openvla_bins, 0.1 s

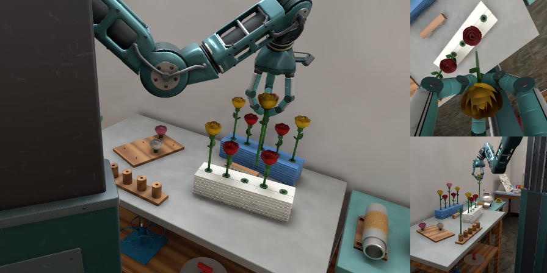R 147 -65 738, -9 91 41, -14 40 -91, 11, tips 0 -12 148, 12 7 149, -14 8 149. Base. Camera 583, 8 -88 -46

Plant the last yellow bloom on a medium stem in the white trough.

144 127 127 131 126 128 0 128 128 128 128 128 128 128 128 128 128 128 128
